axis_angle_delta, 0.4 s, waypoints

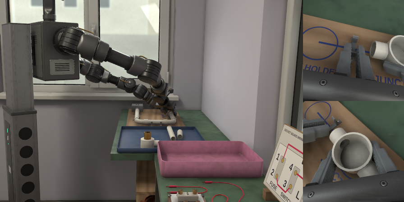R 742 -118 29, 68 37 -64, 47 -88 -1, 58. L 773 -39 32, 69 -44 -57, -53 -84 0, 10. Base. Camera -472 -1661 437, 56 81 -17, 82 -57 2

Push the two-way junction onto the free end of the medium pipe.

right position: -0.9 -1.5 -0.6; rotation: -0.73 0.53 -0.43 1.0; gripper: 4.8
left position: 0.8 1.3 -0.1; rotation: 0.26 0.38 0.89 1.1; gripper: 0.0
base: 0.0 0.0 0.0
